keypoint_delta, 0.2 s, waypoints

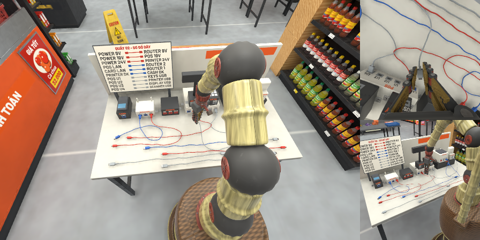R 112 823 591, -4 100 4, -82 -1 -57, 17. Base. Camera 1734, 0 82 58, 100 0 0

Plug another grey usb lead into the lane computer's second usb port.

R540510529493499489516500517 B500500500
